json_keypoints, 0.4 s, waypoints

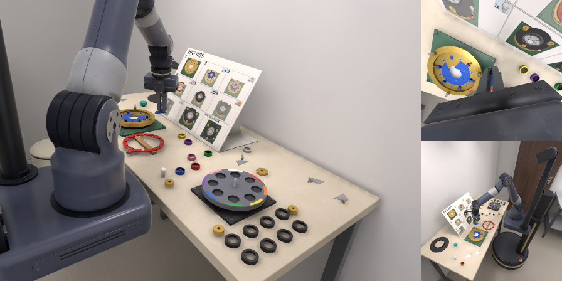R 434 342 84, 8 5 -99, 68 -73 2, 8. Base. Camera -108 -571 468, 59 68 -43, 78 -62 9
{"arm": {"points": [424.0, 335.0, 203.8, 424.5, 351.8, 84.2, 443.6, 331.3, 84.7]}, "base": [0.0, 0.0, 0.000]}

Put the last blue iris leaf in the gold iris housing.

{"arm": {"points": [394.3, 428.5, 195.4, 401.1, 442.7, 76.0, 411.7, 425.7, 76.2]}, "base": [0.1, 0.1, 0.000]}
